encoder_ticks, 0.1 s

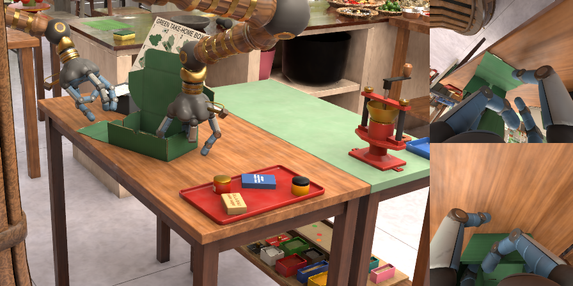R joints 26 78 -117 100 72 -64 -62, 581 -19 19, -1 4 -100, -81 59 3, 84, tips 0 -44 178, -26 -1 113, 2 59 179, -58 0 179. L joints 86 72 -117 107 98 -53 -80, 526 339 55, 9 -57 -82, 9 82 -56, 85, tips 0 45 179, -26 0 114, 0 -59 179, -59 1 179. Torso joints 415. Base. Camera -630 -1225 724, 69 63 -37, 68 -73 4
2339,2935,714,3190,2873,1321,1337,84,0,-44,178,-26,-1,113,2,59,179,-58,0,179,3025,2870,718,3267,3160,1446,1138,85,0,45,179,-26,0,114,0,-59,179,-59,1,179,415,0,0,2048

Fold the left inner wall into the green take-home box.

2321,2933,704,3175,2866,1308,1347,83,0,-45,178,-25,-1,118,4,57,180,-61,-2,180,3047,2843,726,3220,3238,1432,1143,85,0,45,179,-26,0,114,0,-59,179,-59,0,179,413,0,0,2048
